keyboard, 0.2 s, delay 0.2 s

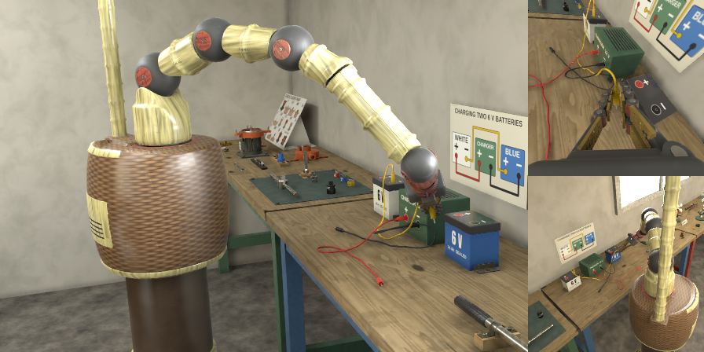R 410 481 1635, 28 58 76, 95 -24 -17, 11. Base. Camera 643, -1 22 98, 100 6 0

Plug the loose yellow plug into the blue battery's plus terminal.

> d16 r7 w7 i7 e4 x11
